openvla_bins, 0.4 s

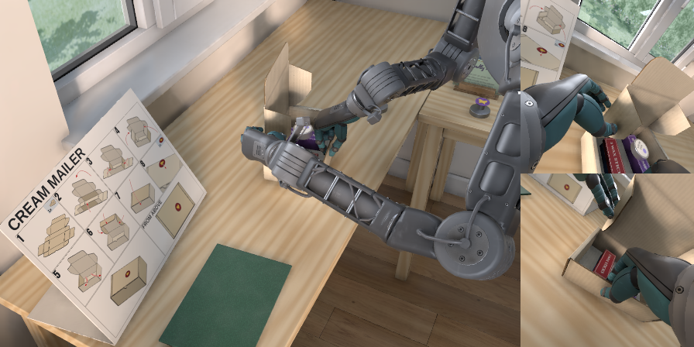R 165 -54 1308, 2 76 65, -96 -17 24, 0, tips 15 40 124, 17 51 124, 7 45 63, -11 42 56. L 20 -88 1226, 27 -22 94, 96 16 -23, 34, tips 14 -21 125, 21 -70 125, 4 -70 125, -12 -71 122. Base. Camera 873, -2 -75 -66

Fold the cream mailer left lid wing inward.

128 128 128 128 128 128 0 128 128 128 128 128 128 128 128 128 128 128 128 130 115 134 145 131 124 57 128 126 128 128 132 128 128 133 128 128 134 128 128 128 128
